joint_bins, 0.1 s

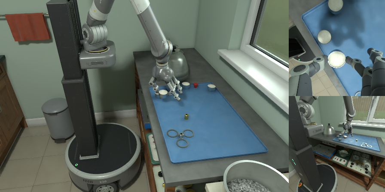R joints 53 30 14 123 -1 34 -24, 416 -246 877, 9 16 -98, 85 -53 -1, 46, tips 0 -36 176, 30 95 177, 0 33 178, -30 102 174. Torso joints 779. Base. Camera 178 -1257 1508, 11 84 -54, 99 -14 -2

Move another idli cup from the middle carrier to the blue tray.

129 132 127 125 128 127 126 52 128 128 128 128 128 128 128 128 128 128 128 128 128 128 128 128
